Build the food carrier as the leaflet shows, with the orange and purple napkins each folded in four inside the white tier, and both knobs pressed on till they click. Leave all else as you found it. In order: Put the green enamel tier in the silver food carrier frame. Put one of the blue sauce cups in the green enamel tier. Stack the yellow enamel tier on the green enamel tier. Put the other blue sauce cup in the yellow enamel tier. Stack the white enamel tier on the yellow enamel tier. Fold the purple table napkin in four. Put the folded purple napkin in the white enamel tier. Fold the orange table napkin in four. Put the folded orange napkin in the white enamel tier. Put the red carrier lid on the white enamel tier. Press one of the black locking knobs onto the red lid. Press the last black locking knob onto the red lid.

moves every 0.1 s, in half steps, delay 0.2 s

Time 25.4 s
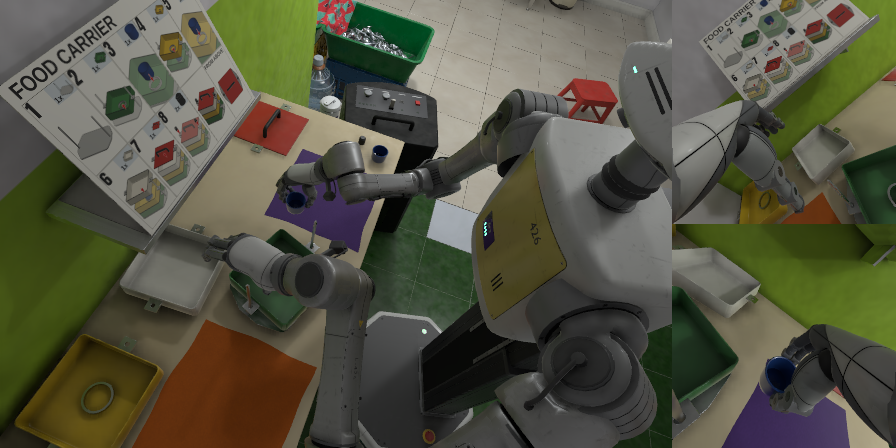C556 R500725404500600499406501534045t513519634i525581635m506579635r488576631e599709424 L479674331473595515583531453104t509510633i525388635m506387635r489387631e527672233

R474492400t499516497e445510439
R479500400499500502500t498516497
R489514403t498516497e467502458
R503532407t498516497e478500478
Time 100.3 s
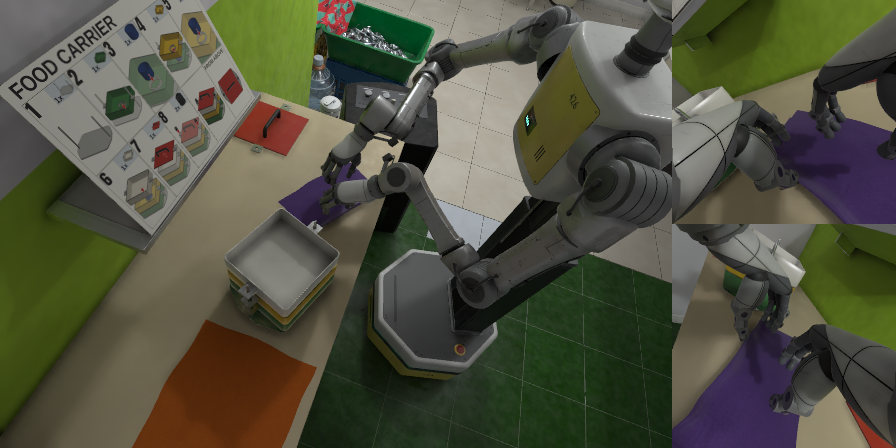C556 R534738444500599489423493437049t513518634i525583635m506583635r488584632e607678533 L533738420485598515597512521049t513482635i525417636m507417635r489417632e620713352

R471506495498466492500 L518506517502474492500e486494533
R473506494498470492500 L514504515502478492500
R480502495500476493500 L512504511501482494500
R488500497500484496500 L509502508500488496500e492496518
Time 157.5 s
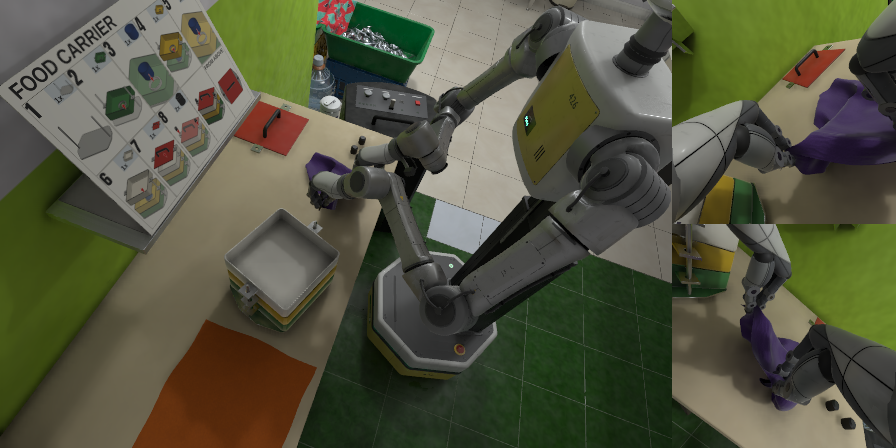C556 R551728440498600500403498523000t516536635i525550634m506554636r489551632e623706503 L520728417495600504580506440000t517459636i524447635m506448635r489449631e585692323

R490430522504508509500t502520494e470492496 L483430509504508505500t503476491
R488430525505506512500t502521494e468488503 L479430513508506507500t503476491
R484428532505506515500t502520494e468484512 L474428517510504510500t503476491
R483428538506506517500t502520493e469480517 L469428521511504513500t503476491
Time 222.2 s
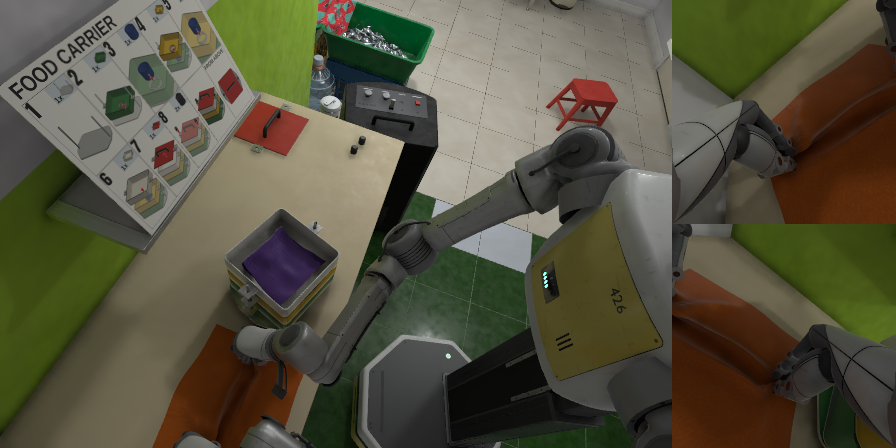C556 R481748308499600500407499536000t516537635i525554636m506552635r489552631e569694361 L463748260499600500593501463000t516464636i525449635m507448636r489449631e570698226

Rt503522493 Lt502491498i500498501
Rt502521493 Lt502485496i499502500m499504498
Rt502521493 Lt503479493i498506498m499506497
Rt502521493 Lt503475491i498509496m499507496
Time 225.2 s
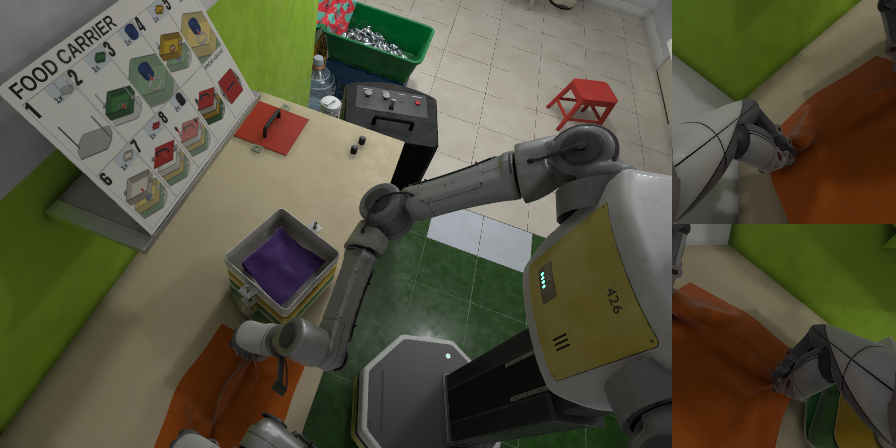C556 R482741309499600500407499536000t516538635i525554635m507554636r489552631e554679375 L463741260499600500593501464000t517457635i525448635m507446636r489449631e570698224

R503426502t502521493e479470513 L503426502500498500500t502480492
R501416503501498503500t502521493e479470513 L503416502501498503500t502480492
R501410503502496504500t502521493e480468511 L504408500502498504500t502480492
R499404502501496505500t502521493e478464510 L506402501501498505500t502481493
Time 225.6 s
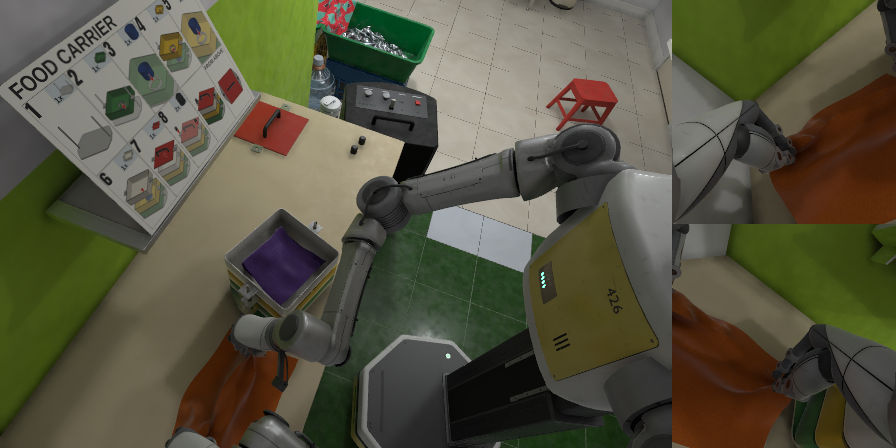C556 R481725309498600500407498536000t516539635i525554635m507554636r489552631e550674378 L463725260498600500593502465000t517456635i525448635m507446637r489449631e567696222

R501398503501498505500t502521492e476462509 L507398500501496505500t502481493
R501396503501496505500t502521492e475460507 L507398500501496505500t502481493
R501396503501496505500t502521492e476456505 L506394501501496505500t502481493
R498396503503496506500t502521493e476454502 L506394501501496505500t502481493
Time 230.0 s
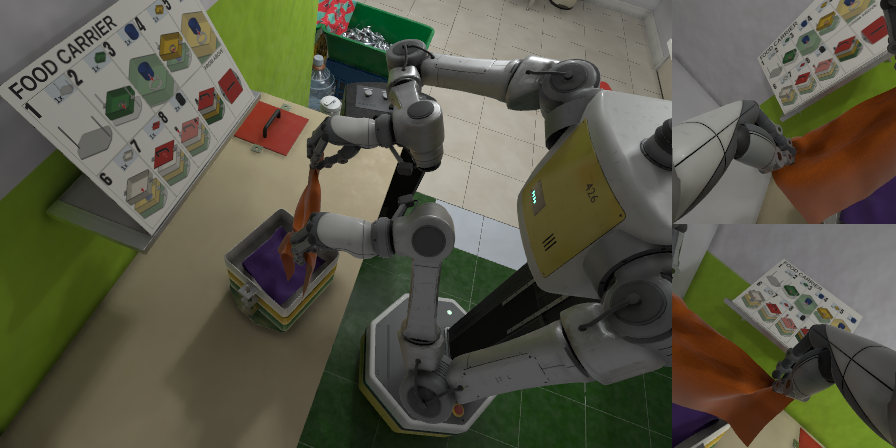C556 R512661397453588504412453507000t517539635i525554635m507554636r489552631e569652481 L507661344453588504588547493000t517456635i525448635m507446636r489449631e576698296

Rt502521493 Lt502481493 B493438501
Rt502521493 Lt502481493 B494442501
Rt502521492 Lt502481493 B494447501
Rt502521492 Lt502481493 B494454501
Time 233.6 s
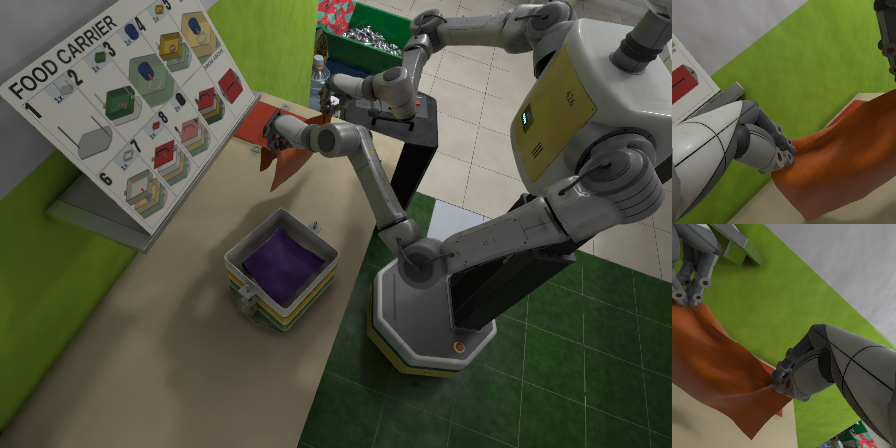C556 R518701479467593516417464543000t517539635i525554635m507554636r489552631e597667539 L485702440472593522572536441000t517456635i525448635m507446637r489449631e573687352

R500528521499510497500t502521493 L476528530501514498500t502481493e467462521
R502516513t502521493 L487514518500508500500t502481493e482478520
Rt502521492 L495504509502504501500t502481493
Rt502521492 Lt502481493
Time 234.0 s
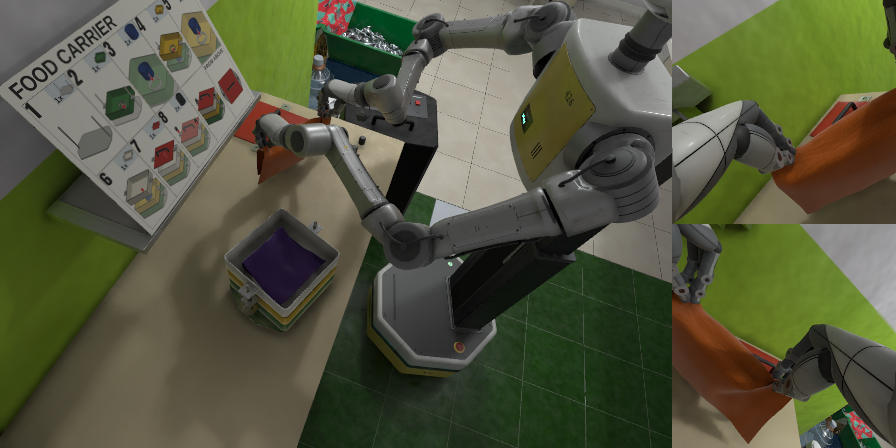C556 R517710486471594518420466550000t517539635i525554635m507554636r489552631e600669539 L478710449477594525565534431000t517456635i525448635m507446637r489449631e565679355

R502498497t502521492 Lt502481493
Rt502521493 Lt502481493
Rt502521493 Lt502481493
Rt502521493 Lt502481493
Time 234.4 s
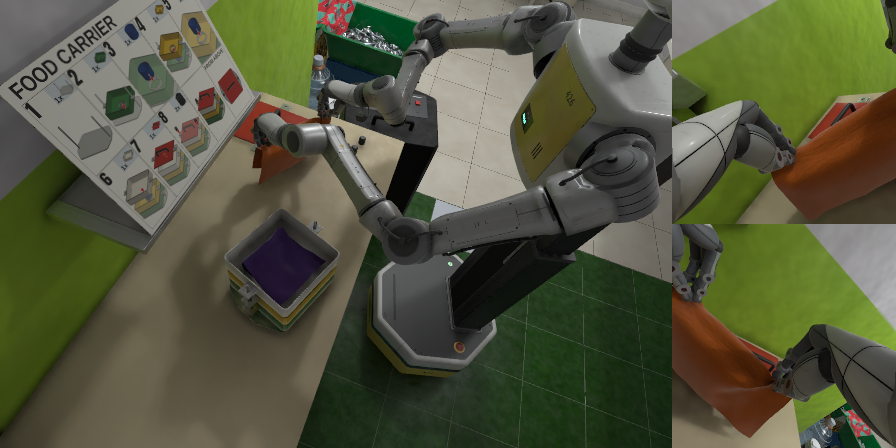C556 R517711486471594518420466550000t517539635i525554635m507554636r489552631e600669539 L478711450477594525564534431000t517456635i525448635m507446637r489449631e565679355

Rt502521492 Lt502481493
R502496497t502521492 Lt502481493
Rt502521492 Lt502481493
Rt502521493 Lt502481493
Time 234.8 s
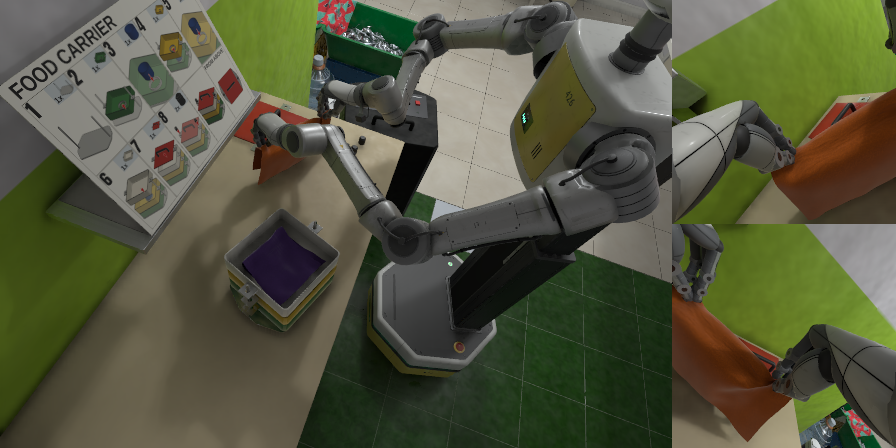C556 R517711486471594518420466550000t517539635i525554635m507554636r489552631e600669539 L478711450477594525564534431000t517456635i525448635m507446637r489449631e565679355

Rt502521493 Lt502481493
Rt502521493 Lt502481493
Rt502521492 Lt502481493
Rt502521492 Lt502481493
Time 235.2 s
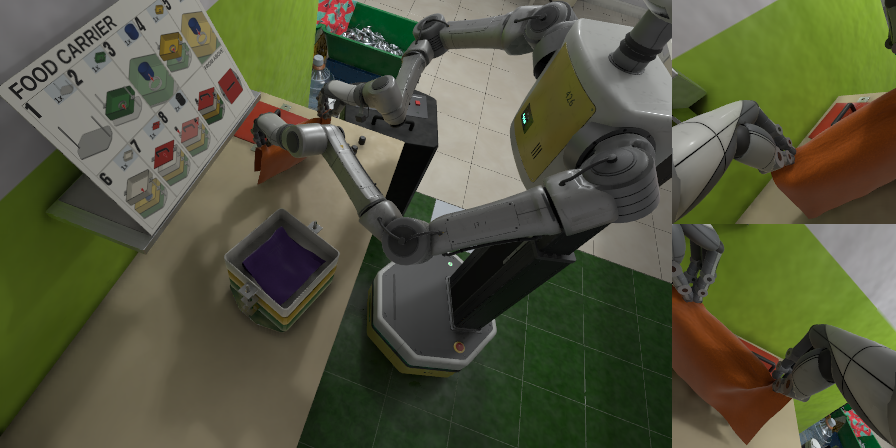C556 R517711486471594518420466550000t517539635i525554635m507554636r489552631e600669539 L478711450477594525564534431000t517456635i525448635m507446637r489449631e565679355

Rt502521492 Lt502481493
Rt502521493 Lt502481493
Rt502521493 Lt502481493
Rt502521493 Lt502481493
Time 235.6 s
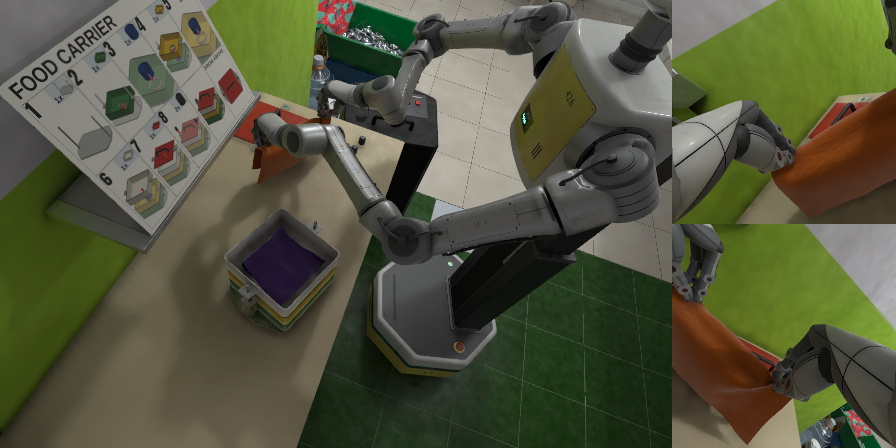C556 R517711486471594518420466550000t517539635i525554635m507554636r489552631e600669539 L478711450477594525564534431000t517456635i525448635m507446637r489449631e565679355

Rt502521493 Lt502481493
Rt502521492 Lt502481493
Rt502521492 Lt502481493
Rt502521492 Lt502481493
Rt502521493 Lt502481493
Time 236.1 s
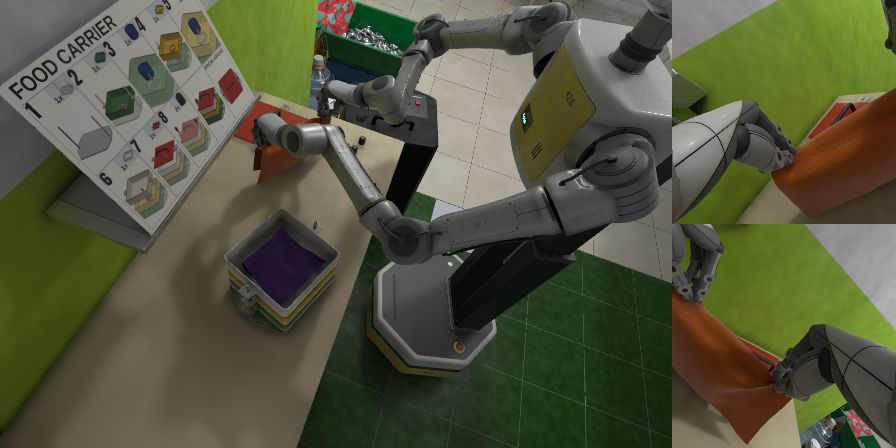C556 R517711486471594518420466550000t517539635i525554635m507554636r489552631e600669539 L478711450477594525564534431000t517456635i525448635m507446637r489449631e565679355

Rt502521493 Lt502481493
R508498491t502521493 L510496490t502481493
R522496478t502521492 L523496476t502481493
R532496465t502521492 L531496467t502481493
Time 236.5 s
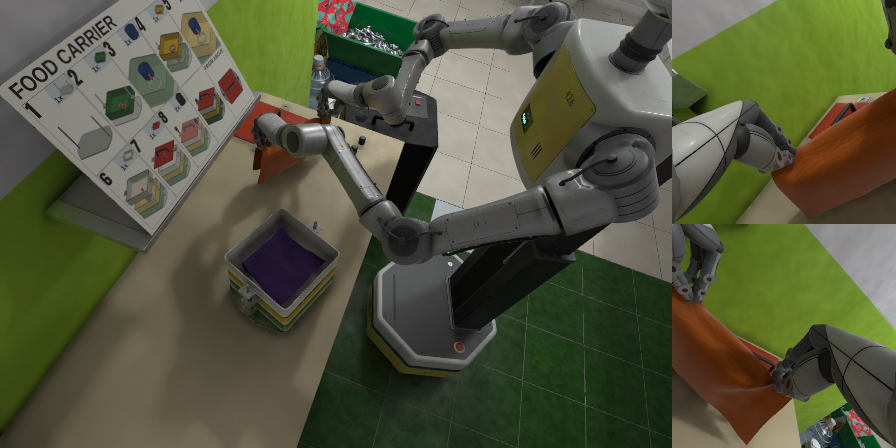C556 R517711486471594518420466550000t517539635i525554636m507554636r489552631e600670538 L478711450477594525564534431000t517456635i525448635m507446637r489449631e566680354

R535496460t502521492 L535496463t502481493
R531496467t502521493 L531496467t502481493
R522496478500502500500t502521493 L522498478t502481493
R512498486t502521493 L514500487t502481493
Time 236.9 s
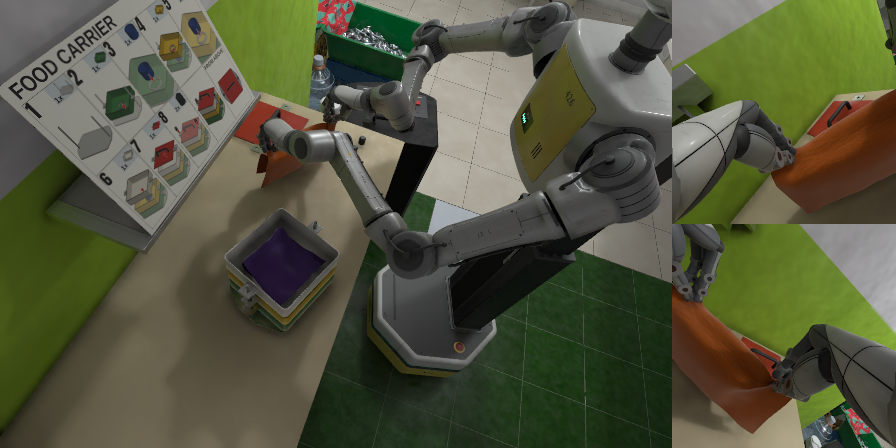C556 R524710479471594518420466550000t517539635i525554635m507554636r489552631e600674535 L484710443477594526564535431000t517456635i525448635m507446637r489449631e570684346

Rt502521492 L506498494t502481493
Rt502521492 Lt502481493
Rt502521492 Lt502481493
Rt502521493 Lt502481493
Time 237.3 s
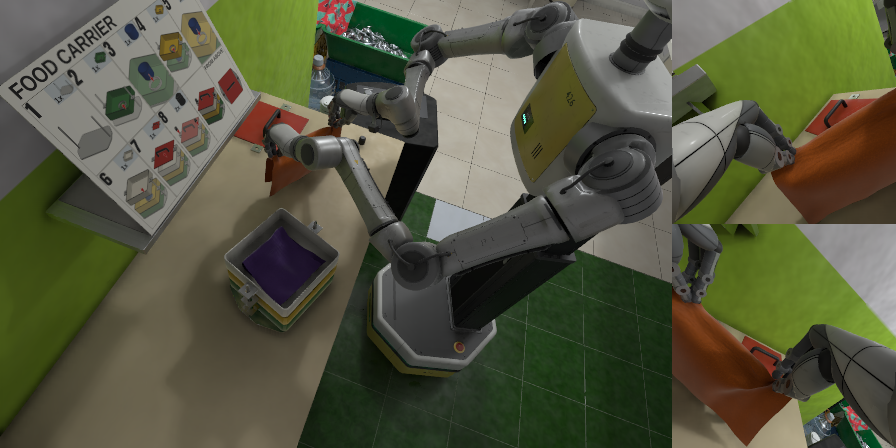C556 R526710477471594518421466551000t517539635i525554635m507554636r489552631e599675534 L487710441477594526564534431000t517456635i525448635m507446637r489449631e571685344

Rt502521493 Lt502481493
Rt502521493 Lt502481493
Rt502521492 Lt502481493
Rt502521492 Lt502481493
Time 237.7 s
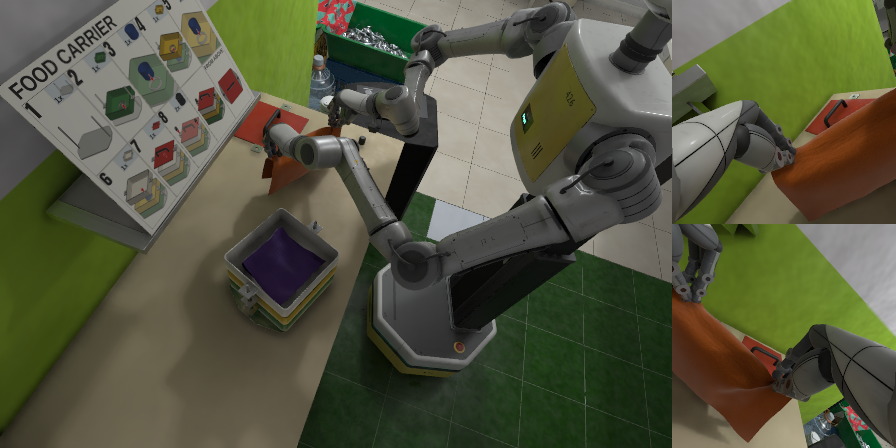C556 R526710477471594518421466551000t517539635i525554635m507554636r489552631e599675534 L486710441477594525564534431000t517456635i525448635m507446637r489449631e571685344

R508510491t502521492e498502496 L508510491t502481493
R519530479t502521493e501514487 L518530480t502481493
R530542469t502521493 L529544470t502481493
R535546463t502521493 L535546463t502481493
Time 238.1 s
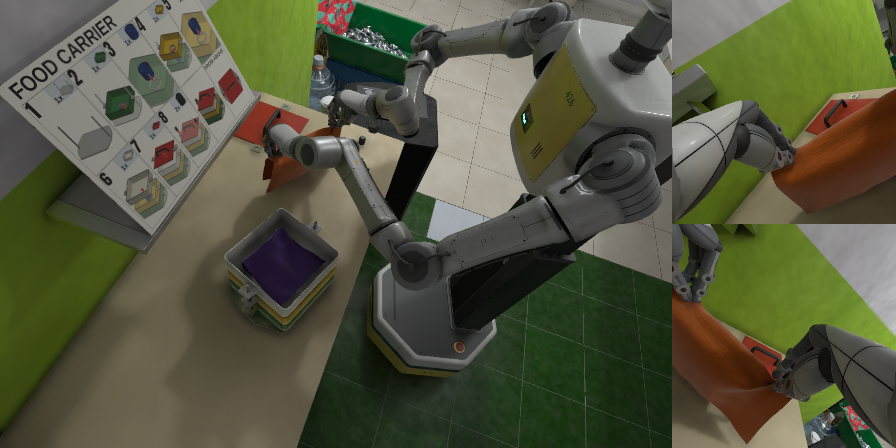C556 R527712476471594518421466551000t517539635i525554635m507554636r489552631e599676532 L487712440477594525564534431000t517456635i525448635m507446637r489449631e573686343

R541542457t502521492 L541542457t502481493
R543534453t502521492 L544536451t502481493
R544530451t502521492e504532465 L547530451t502481493
R547528451t502521493e502530464 L547528451t502481493
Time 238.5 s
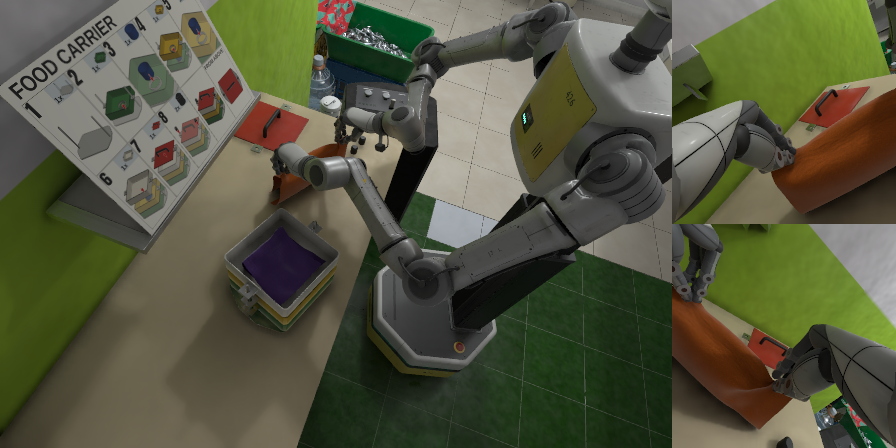C556 R534722467471594518421466551000t517539635i525554635m507554636r489552631e602685525 L495722431477594525564535431000t517456635i525448635m507446637r489449631e582693334

R546530452t502521493 L545530454t502481493
R542532455t502521493 L542532455t502481493
R538534457t502521493e523538460 L538534457t502481493
R536536461t502521492e545546459 L535536463t502481493
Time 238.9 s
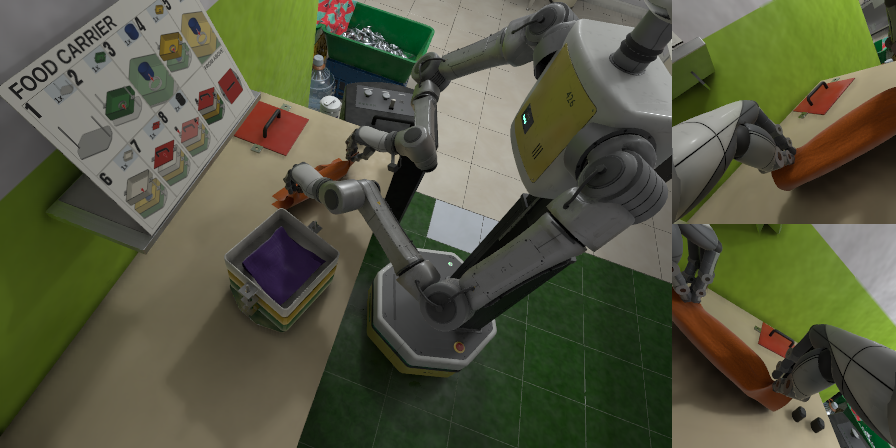C556 R545730456471594519421466551000t517539635i525554636m507554636r489552631e604692517 L506730420477594526564535431000t517456635i525448635m507446637r489449631e592697325

R534538464t502521492e559550458 L533538466t502481493
R532538468t502521492e563548458 L532540468t502481493
R529538473t502521493e561542461 L529540470t502481493
R526538476t502521493e555534465 L527538474t502481493
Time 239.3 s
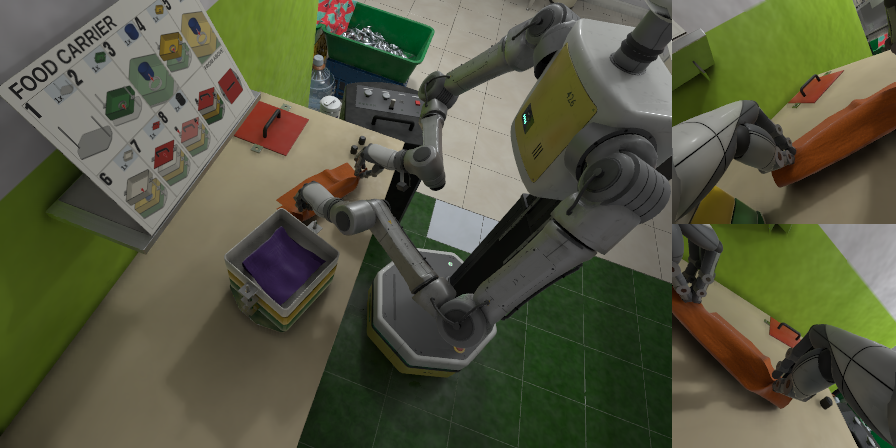C556 R552737448471594519421466551000t517539635i525554635m507554636r489552631e616703508 L512737413477594526564535431000t517456635i525448635m507446637r489449631e601699318

R521534480t502521493e547526470 L521532480t502481493
R517528482t502521492e544520472 L516526484t502481493
R510516490t502521492e532514481 L509516492t502481493
Rt502521492 Lt502481493
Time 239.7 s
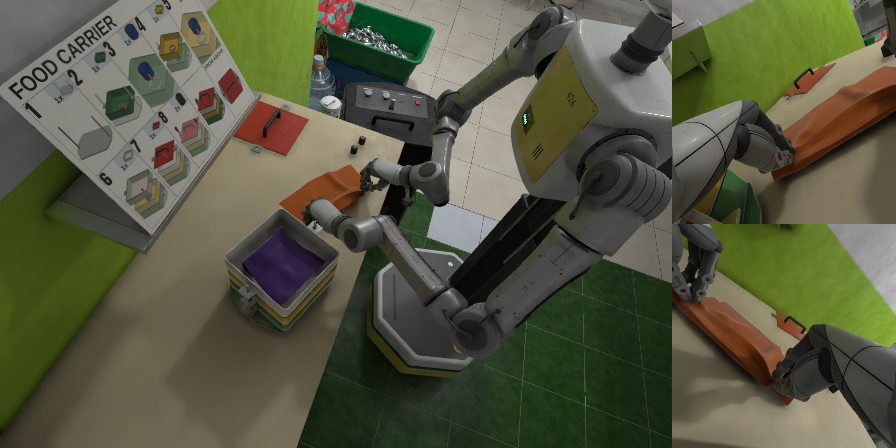C556 R556745443471594519421466551000t517539635i525554636m507554636r489552631e627709500 L517745407477594526564535431000t517456635i525448635m507446637r489449631e607701316

Rt502521493 L502500501t502481493
Rt502521493 Lt502481493
R502500501t502521493 Lt502481493
Rt502521492 Lt502481493
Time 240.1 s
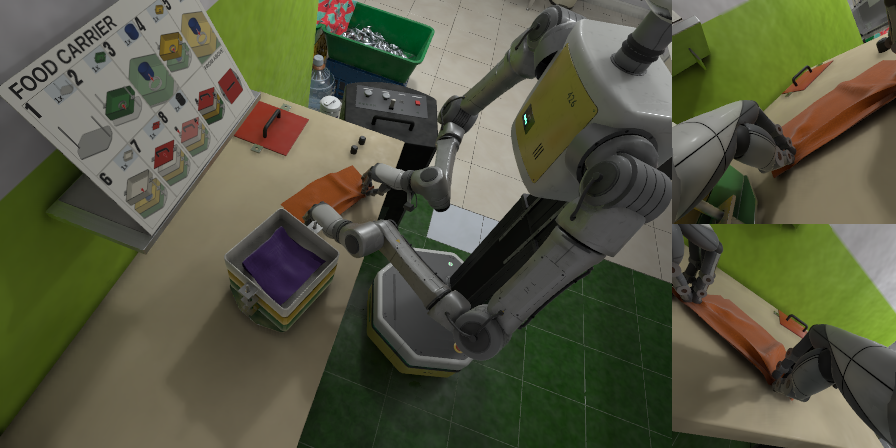C556 R557747442471594519421466551000t517539635i525554636m507554636r489552631e629710499 L518747406477594526564534431000t517456635i525448635m507446637r489449631e608701315

Rt502521492 Lt502481493
Rt502521492 Lt502481493
Rt502521493 L501496503t502481493
Rt502521493 Lt502481493
Rt502521493 L502498501t502481493
Rt502521492 Lt502481493
Rt502521492 Lt502481493
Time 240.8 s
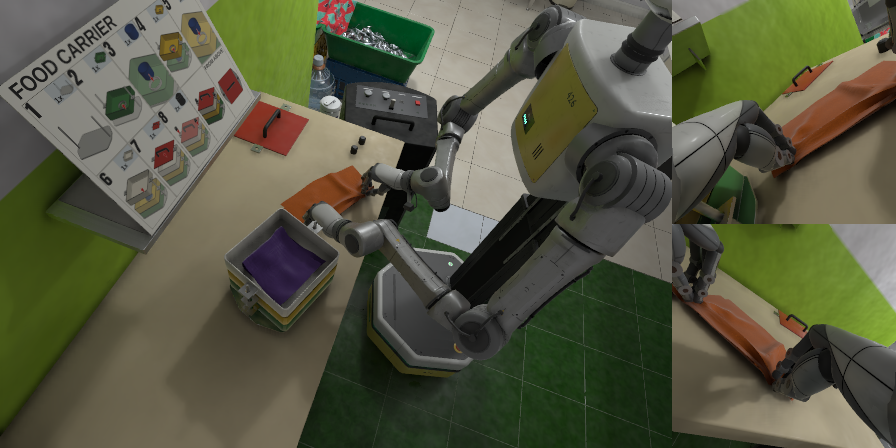C556 R557747442471594518421466551000t517539635i525554636m507554636r489552631e629710499 L518747406477594526564534431000t517455635i525447635m507445637r489449631e607701316

Rt502521492e525508489 Lt502481493
Rt502521493e549516475 Lt502481493
Rt502521493e555518469 Lt502481493
Rt502521493e538512478 Lt502481493
Rt502521492 Lt502481493
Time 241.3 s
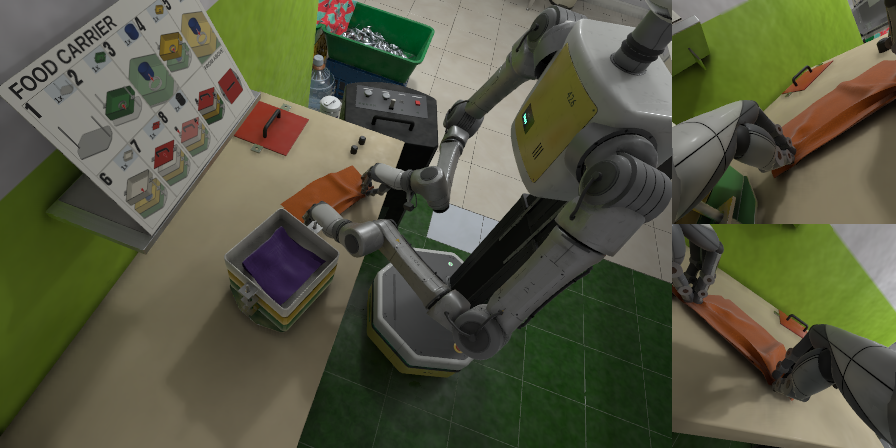C556 R557747442472594518421466551000t517539635i525554636m507554636r489552631e637713495 L518747406477594526564534431000t517455635i525447635m507445637r489449631e607701315

Rt502521492 Lt502481492
Rt502521492 Lt502481492
Rt502521493 Lt502481493
Rt502521493 Lt502481493
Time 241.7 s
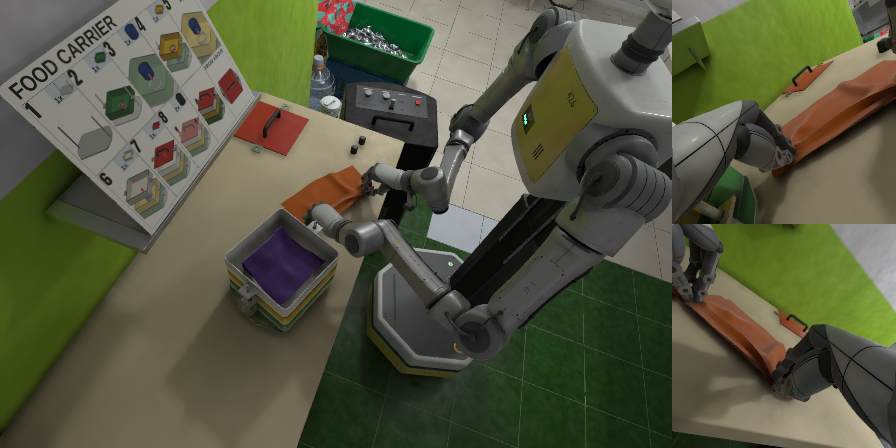C556 R557747442471594518421466551000t517539635i525554636m507554636r489552631e639713494 L518747406477594526564534431000t517455635i525447635m507445637r489449631e607701316

Rt502517494i498492497m499496497r500502500 Lt501486494i498506497m499506496r500498501
Rt501507497i499502500m500504499r500509500 Lt500497498i500496500m500497498r500491501
Rt499497499i500512500m500512499r500511500 Lt499508499i500488500m500488499r500485500
Rt499494500i500513500m500513500r500514500 Lt498512500i501485501m500488499r500487500
Rt499491500i500513499m500510500 Lt498513500i499489500m500489499r500491500
Rt499495500i500506500m500504500 Lt499506501i499495500m500496500
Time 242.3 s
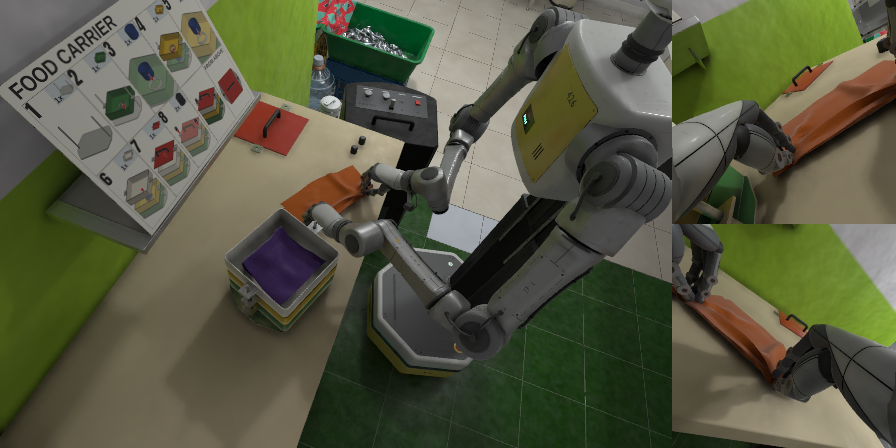C556 R557747442471594519421466551005t517540634i525560636m507561635r489561631e639713494 L518747406477594526564534431002t517458634i525440635m507438635r489438631e607701316

Rt500499500i500501500
Rt500499500i500500501m500501500r500501500 Lt500501500i500499500r500498500
R502482501t499496500i500503500m500504500r500505500 L502480501t499504500i500496500m500496500r500495500
R502458501500498500500t499493500i500507500m500508500r500508500 L503456502500498500500t499507500i500492500m500492500r500492500
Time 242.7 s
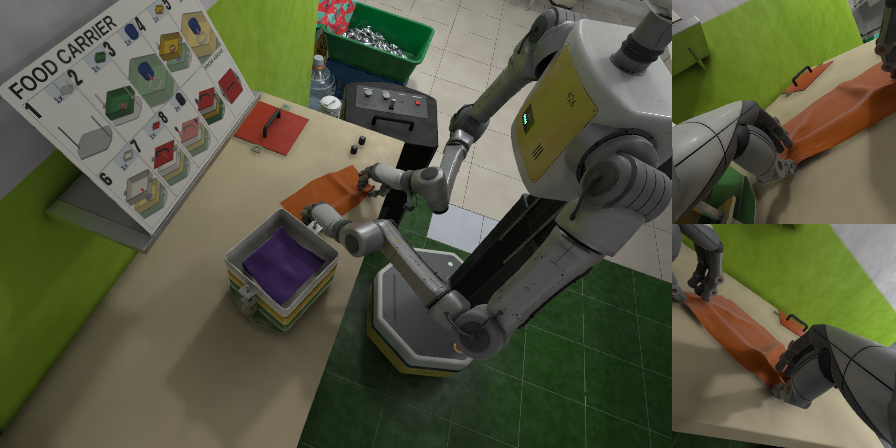C556 R557747442471594519421466551019t516533634i525568635m506568635r489568631e639713494 L518747406477594526564534431019t516467635i525432635m506432635r489432632e607701315

R494450503499488497500t498490500i500510500m500510500r500510500 L505452503499492497500t498510500i500490500m500490500r500490500
R485458505499478495500t498490500i500511500m500511500r500511500 L508458507500482496500t498511500i500489500m500489500r500489500
R481472510499470495500t499492500i500508500e472480553 L510472510501476494500i500492500
R478486510498464492500 L514486512502474492500
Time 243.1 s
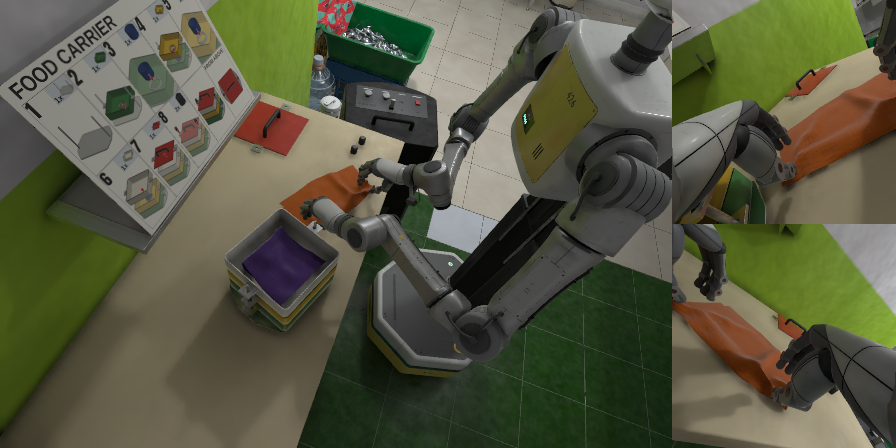C556 R555738442472595516416468544040t514523634i525579636m507579635r489579631e637712497 L519738407477594524569533436039t514477634i525421635m506421635r489420632e609702317

R476494509498462492500 L514494512504472493500
R477494508498464492500 L512496511504470493500
R477494508498464492500 L511496509502470492500
R477496508498464492500e468460564 L513496510501470494500
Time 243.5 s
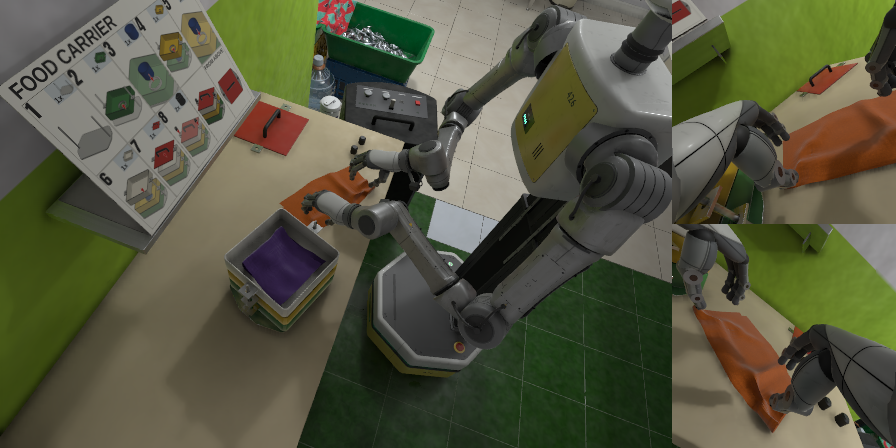C556 R551736444474596508406473522048t513519634i525583636m507583635r489584631e631706511 L521736409478595523581531450048t513481634i525417635m506417635r489416632e618709329

R476496509496464491500e463454564 L512496511501472494500e519514550
R474494508496464491500e463452560 L512496511502472492500e504508533
R474494506495464493500e464450555 L513498510502472492500e498504527
R474496506498464492500 L513498510502472492500e496504528
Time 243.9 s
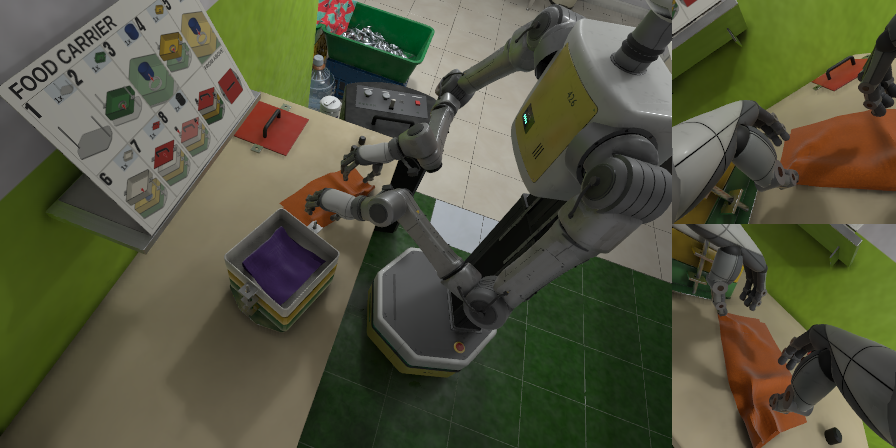C556 R545736445480598500402480496048t513519634i525583636m507583635r489584631e624697524 L523735411479596520592526470048t513481634i525417635m506417635r489416632e623713339

R475498504498464492500 L514498512502472492500e491502527
R472502500496464491500 L515502518502472492500e490500529
R470506496496462491500 L516504521502472492500e489500528
R469506494498462492500 L516506521502472492500e488500530
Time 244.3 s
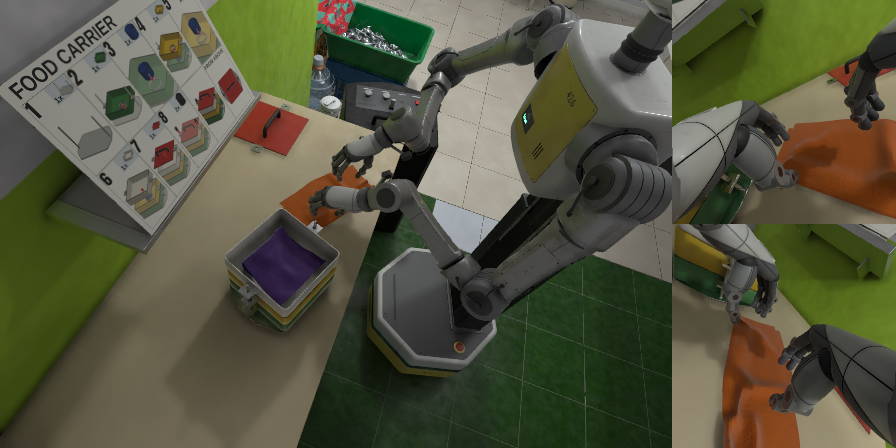C556 R540735446487599494406486469048t513519634i525583636m507583635r489584631e614685534 L526735414481597517598521492048t513481634i525417635m506417635r489416632e622713345

R469506494498464492500 L519508520502472492500e486498529
R469506494496464491500 L519508520502472492500e483496529
R469508494496464491500 L516506521502472492500e480496530
R469508494499464490500 L517506519502472492500e479494529
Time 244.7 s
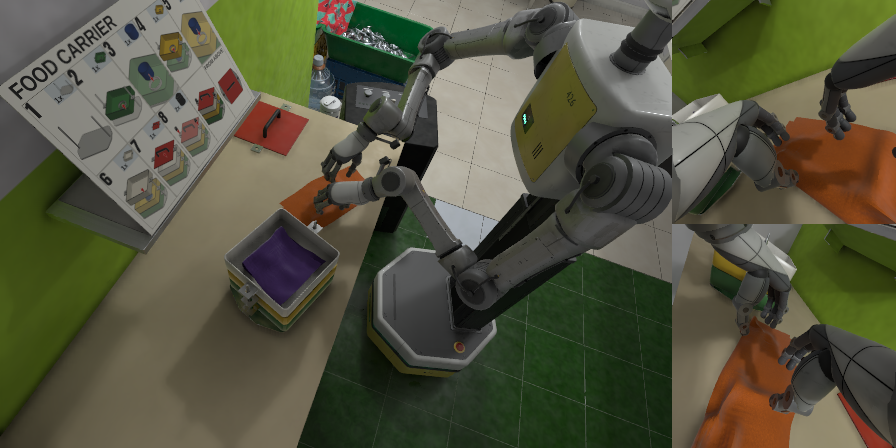C556 R533737445496599490418491444048t513519634i525583636m507583635r489584631e601672537 L529737418483597515598515514048t513481634i525417635m506417635r489416632e620713351

R467506493499464490500 L519506520502472492500e478494531
R467506493496464491500 L517506519502472492500e478494531
R472506493498466492500 L515506518502474492500e486494536
R475504495500472493500 L514504515502478492500e498496540
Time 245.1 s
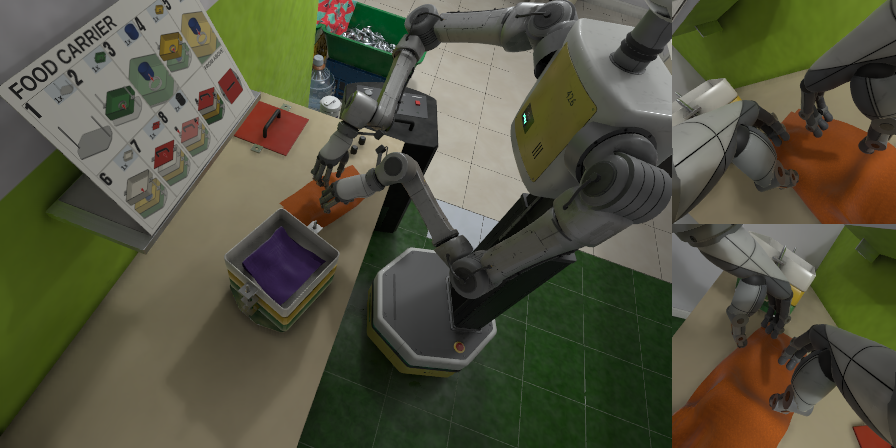C556 R526739443506599488436495423048t513519634i525583636m507583635r489584631e583655534 L533739423486598514593509535048t513481634i525417635m506417635r489416632e616712358

R480502498500480496500e424418443 L512504511503484495500
R487498499500486496500e451446456 L509502505502488497500
R496496495e473476471 L506500501
Re489492487
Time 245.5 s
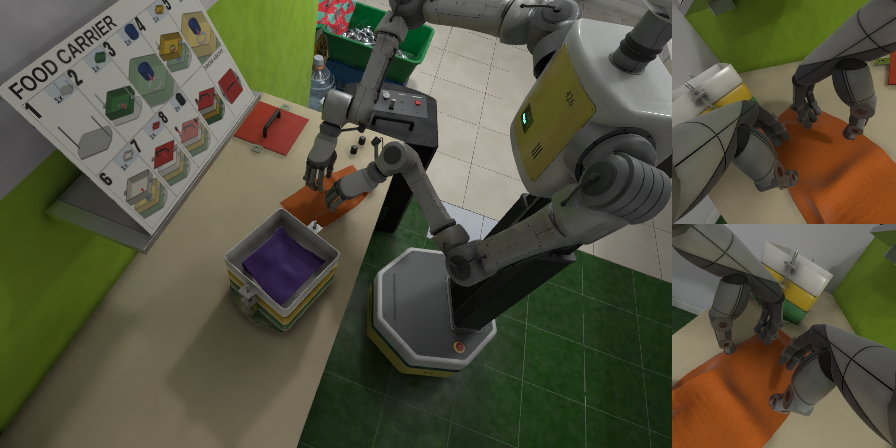C556 R521741443513599489452496412048t513519634i525583636m507583635r489584631e569638525 L535740427488598514587504550048t513481634i525417635m506417635r489416632e617712365

L502498501500500500500
hold
hold
hold
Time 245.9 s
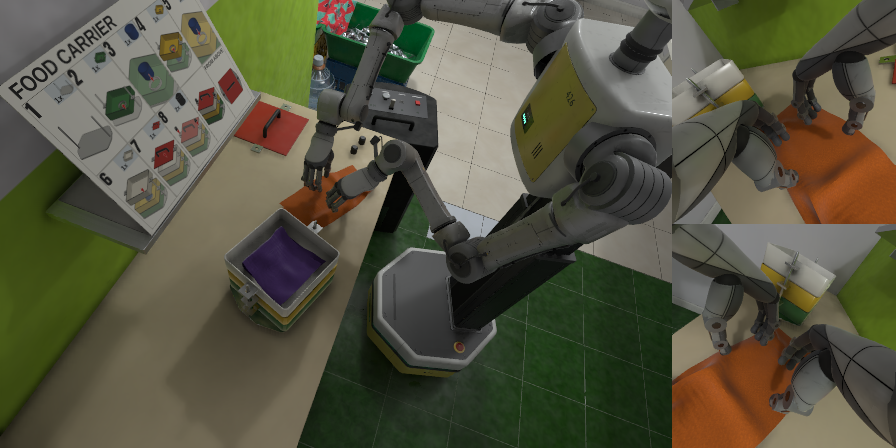C556 R521741443514598489454497412048t513519634i525583636m507583635r489584631e567637523 L536740427488598513586503551048t513481634i525417635m506417635r489416632e617712365

L502498497
R505498496 L501498494
hold
hold
hold
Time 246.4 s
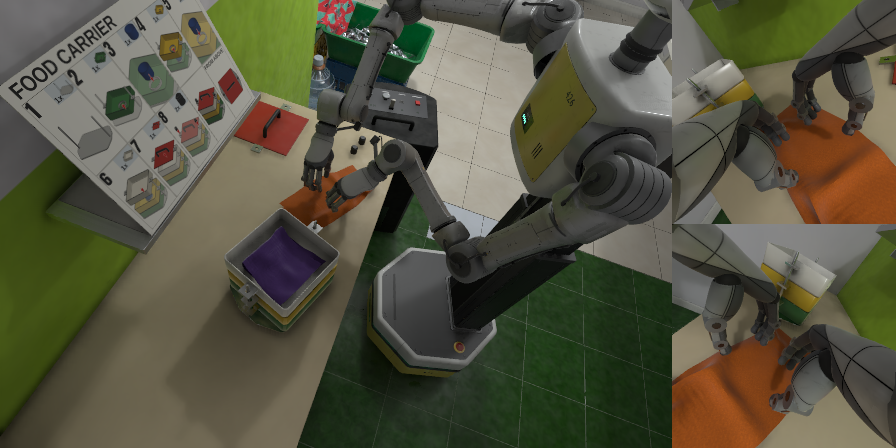C556 R521741442514598489454497412048t513519634i525583636m507583635r489584631e567637523 L535740426488598513586503551048t513481634i525417635m506417635r489416632e617712365

Re515526511
R505498496500498500500e532558521
Re544576523
Re547582518
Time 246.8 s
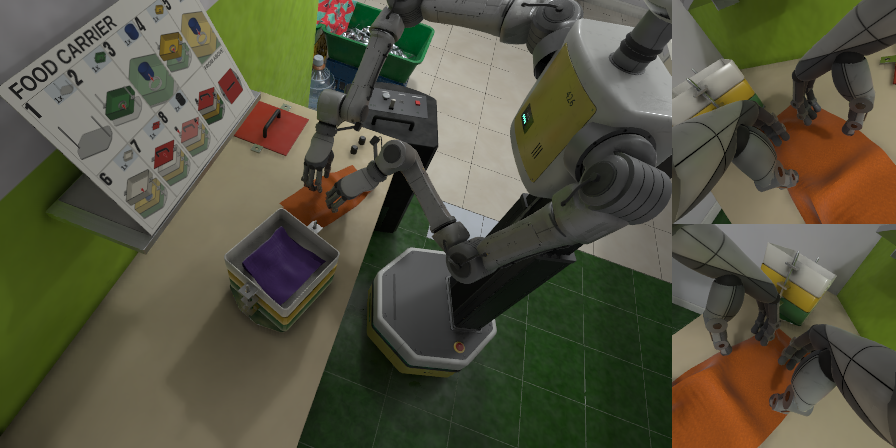C556 R521741442515598489454497411048t513519634i525583636m507583635r489584631e571642526 L535740426489598514586503551048t513481634i525417635m506417635r489416632e617712365

Re548584509
Re548584500
Re547584490
Re548584481 L501500498
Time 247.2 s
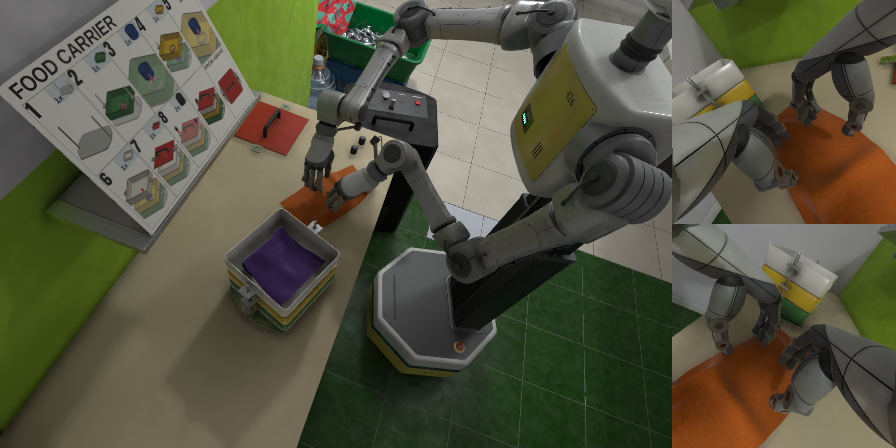C556 R521740442515598489454497411048t513519634i525583636m507583635r489584631e582660529 L535740427488598514586503551048t513481634i525417635m506417635r489416632e617712365

Re546584471
Re545582461
R499498497501500503500e544580451
Re541578441
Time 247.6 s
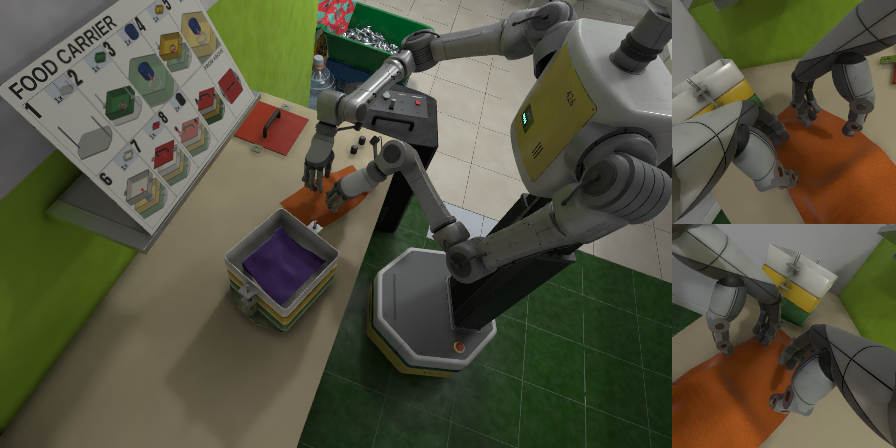C556 R521741442515598489454497411048t513519634i525583636m507583635r489584631e592679523 L535741427488598514586503551048t513481634i525417635m506417635r489416632e617712365

Re537572431
Re533566422
Re529558413
Re523548407
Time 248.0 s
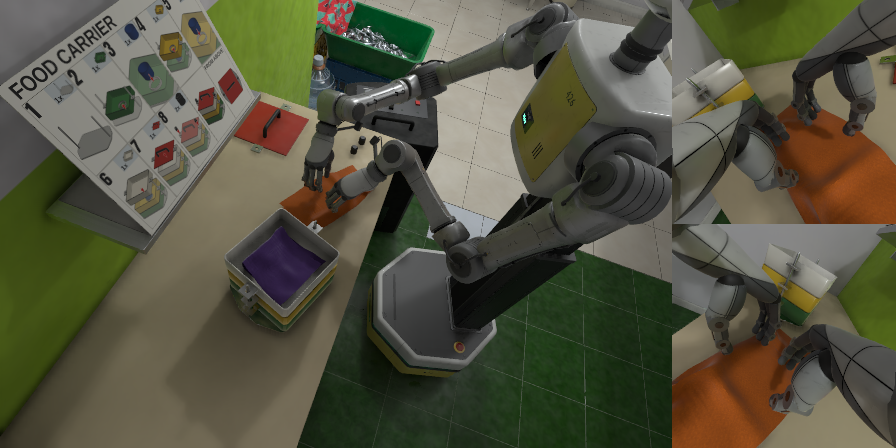C556 R521741443514598489454496411048t513519634i525583636m507583635r489584631e602695509 L535741427488598514586503551048t513481634i525417635m506417635r489416632e617712365

Re511530433
hold
hold
hold
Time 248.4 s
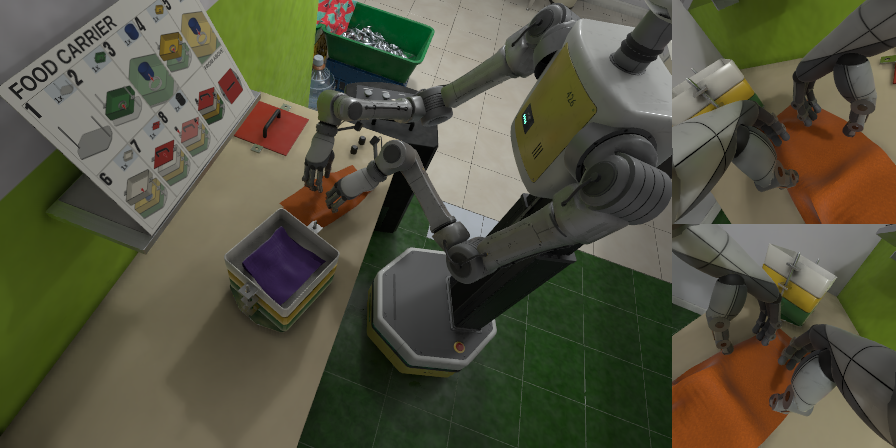C556 R521741442514598489454497411048t513519634i525583636m507583635r489584631e606702496 L535741426488598514586503551048t513481634i525417635m506417635r489416632e617712365

hold
R504506500500506500500 L504506498500506500500
R508516502500510500500 L506516497500510500500
R508524502500508500500 L505526496
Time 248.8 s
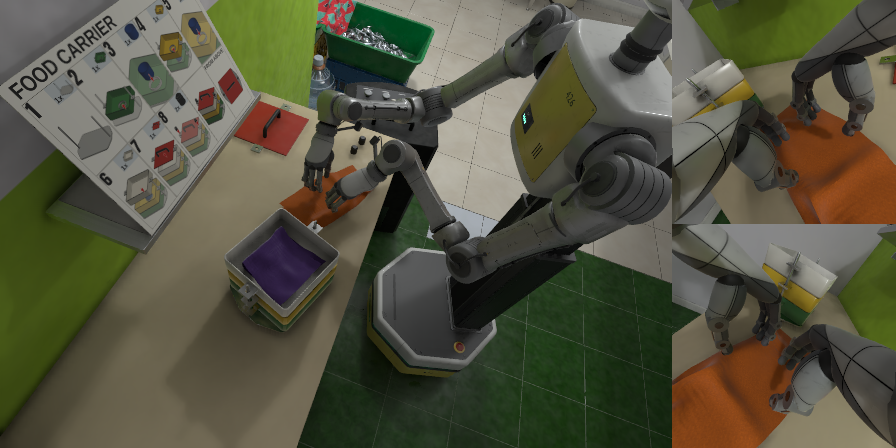C556 R521741443514598489453497412048t513519634i525583636m507583635r489584631e606703496 L535741427489598514587503549048t513481634i525417635m506417635r489416632e617712364

R504528500 L502530497500504500500
R503526499 L501528498
R501520498 L503520499
R501510498502500501500 L503510499
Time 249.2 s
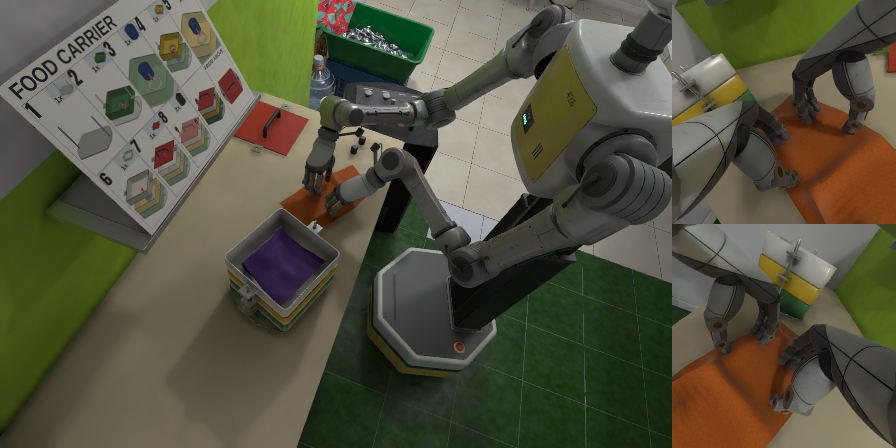C556 R522748443514598488450497414048t513519634i525583636m507583635r489584631e609704495 L536748426490599514589503546048t513481634i525417635m506417635r489416632e618713362

hold
hold
Rt500502500i500499500 Lt500499500r500501500
Rt501505500i500495500m500497500r500496500 Lt501495500i500504500m500504500r500504500
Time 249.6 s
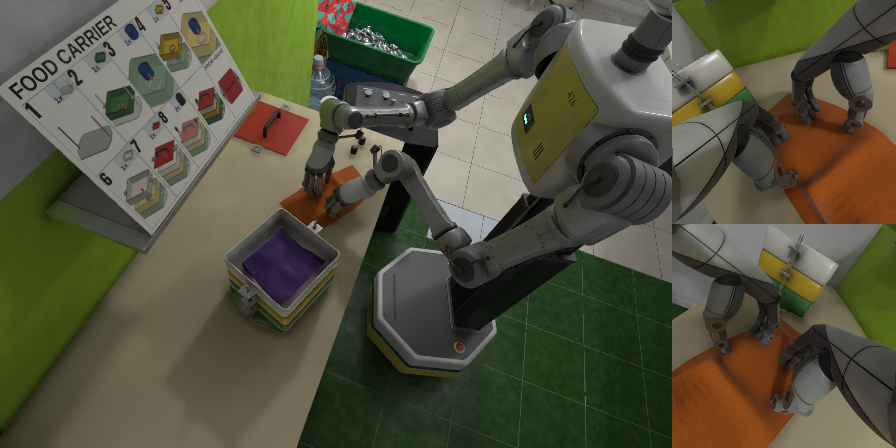C556 R522748443514599489450498414048t513518634i525583636m507583635r489584631e608704495 L536748426490598514589503546047t513480634i525417635m506417635r489416632e618713362

Rt501506500i500494500m500496500r500495500 Lt501494500i500505500m500505500r500505500
Ri500494500m500496500r500495500 Lt501495500m500505500r500505500
Rt501505500i500494500m500496500r500495500 Lt501495500i500505500m500505500r500506500
Ri500494500m500496501r500495500 Li500505500m500505500r500506500
Rt501504500i500494500m500496501r500495500 Lt501496500m500505500r500506500
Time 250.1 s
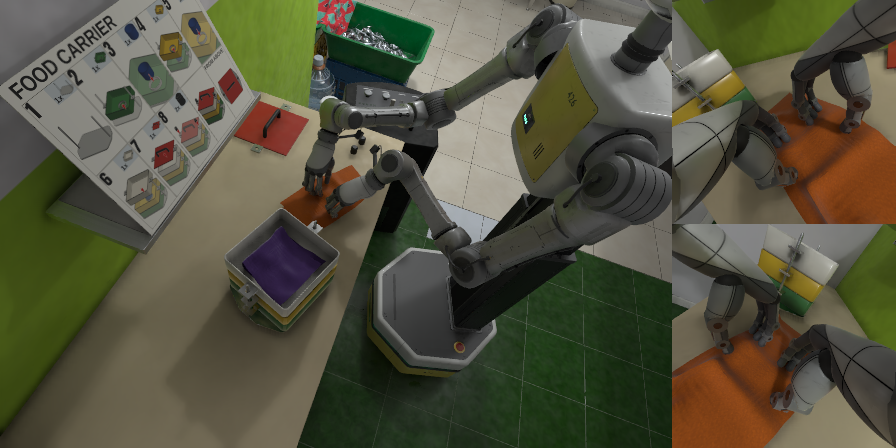C556 R522748443513599489450498414040t514522634i525576636m507579635r489578631e608704495 L536748426490598514589502546039t514477634i525422635m507422635r489422632e618713362

Rt501504500i500494500m500495500r500495500 Lt501496500i500505500m500505500r500506500
Rt501504500i500494500m500495500r500495500 Lt501496500i500505500m500505500r500506500
Rt501504500i500494500m500495500r500495500 Lt501496500m500505500r500506500
Rt501504500i500494500m500495500r500495500 Lt501495500i500505500m500505500r500506500
